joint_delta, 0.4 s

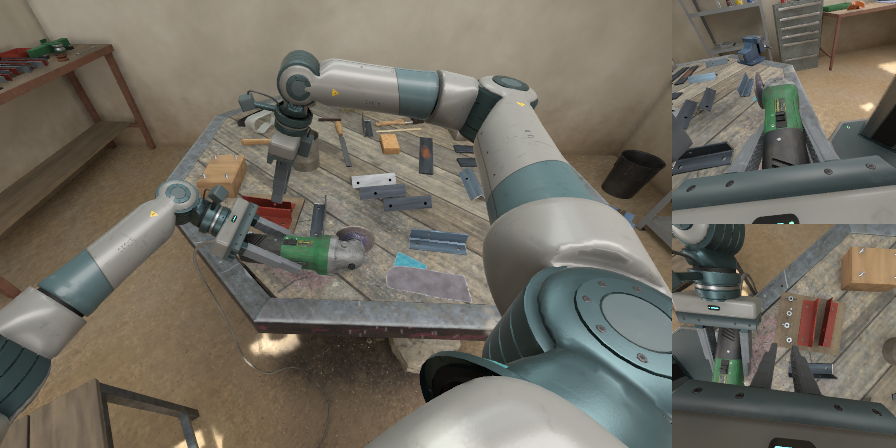R joints 89 56 -81 109 -91 82 9, 619 -287 183, 20 18 -96, 69 -73 0, 25. L joints 67 -1 -75 67 -60 76 -76, 496 -248 105, -60 -62 -51, -72 70 0, 60. Torso joints 611. Base. Head -39 44. Camera 122 -55 602, 56 -45 -70, -62 -78 0

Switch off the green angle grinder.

R493625543746497423608503 L497501504498505501494490 T502 B500500500
